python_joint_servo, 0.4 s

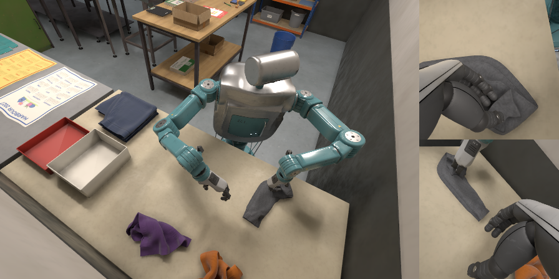R joints 92 36 -51 84 92 -86 -28, 601 -158 931, 0 0 -100, 32 95 0, 60, tips 15 9 125, 21 84 126, 4 84 125. L joints 113 29 -98 99 94 -90 -13, 499 162 845, -8 67 -74, -9 73 67, 20, tips 15 -29 124, 21 -64 125, 4 -64 125. Torso joints 155. Base. Camera 928 -207 1684, -62 0 -79, -9 99 7
right.servo_j([1.598, 0.630, -0.892, 1.463, 1.606, -1.494, -0.484])
right.gripper.move(0.060)
right.move_thumb(0.015, 0.009, 0.125)
right.move_index(0.021, 0.084, 0.126)
right.move_middle(0.004, 0.084, 0.125)
left.servo_j([1.976, 0.500, -1.703, 1.722, 1.647, -1.575, -0.235])
left.gripper.move(0.020)
left.move_thumb(0.015, -0.029, 0.124)
left.move_index(0.021, -0.064, 0.125)
left.move_middle(0.004, -0.064, 0.125)
torso.move(0.155)
base.move(0.000, 0.000, 0.000)

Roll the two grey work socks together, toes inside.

right.move_thumb(0.015, 0.010, 0.125)
right.move_index(0.021, 0.083, 0.126)
right.move_middle(0.004, 0.083, 0.125)
left.servo_j([1.979, 0.513, -1.689, 1.732, 1.654, -1.569, -0.236])
left.gripper.move(0.030)
left.move_thumb(0.015, -0.023, 0.125)
left.move_index(0.021, -0.071, 0.125)
left.move_middle(0.004, -0.071, 0.125)
